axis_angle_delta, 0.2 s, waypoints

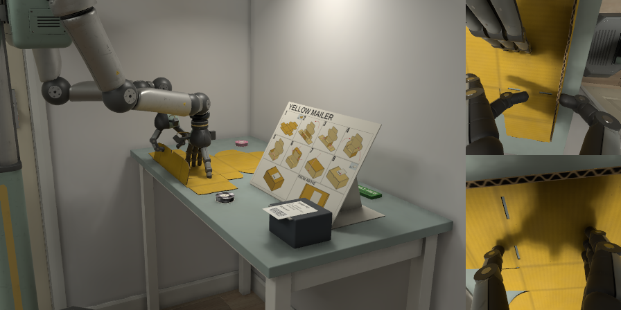R 528 -48 17, 1 1 -100, 8 100 1, 126, tips 0 -76 144, 23 74 146, 0 74 146, -23 74 147. L 475 97 59, 9 -7 -99, -99 5 -10, 45, tips 0 33 129, 23 -101 131, 0 -30 131, -23 -101 131. Base. Camera -198 -1561 526, 48 84 -27, 87 -49 0

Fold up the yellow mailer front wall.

right position: -0.3 -0.2 -1.2; rotation: -0.52 0.67 0.53 0.5; gripper: 11.8; thumb: 0.0 1.3 0.4; index: 0.0 -0.9 0.3; middle: 0.0 -0.5 0.2; ring: 0.0 -0.3 0.1
left position: 2.6 -0.2 -0.9; rotation: -0.95 -0.02 -0.30 1.9; gripper: 4.1; thumb: 0.0 -0.5 -0.2; index: 0.0 -0.3 -0.3; middle: 0.0 0.0 0.0; ring: 0.0 -0.3 -0.3
base: 0.0 0.0 0.0
